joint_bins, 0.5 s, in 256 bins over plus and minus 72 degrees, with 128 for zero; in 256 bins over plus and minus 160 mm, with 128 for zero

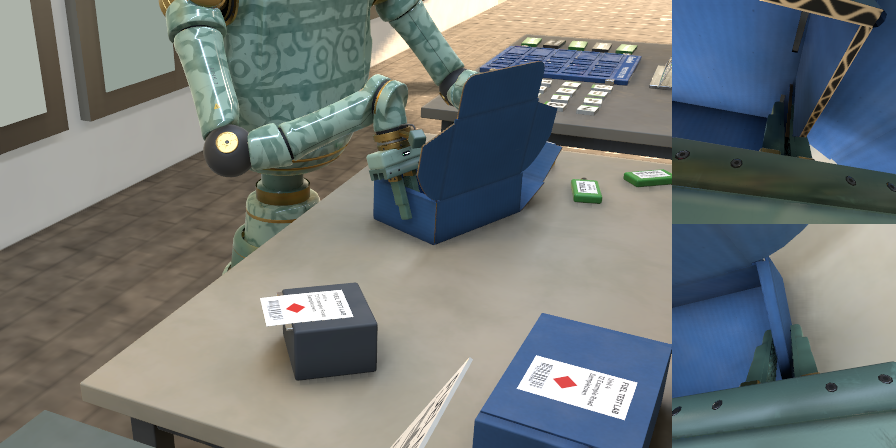R joints 43 16 -59 107 66 -123 105, 452 -45 45, 33 4 -94, 0 -100 -5, 17. L joints 27 32 -39 114 55 -107 -104, 474 192 28, 42 -2 -91, 4 100 0, 2. Torso joints 328. Base. Camera 1364 -1011 589, -70 60 -40, 65 76 0

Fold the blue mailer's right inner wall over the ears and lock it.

127 129 126 131 121 126 130 19 128 128 128 128 128 128 128 0 128 128 128 128
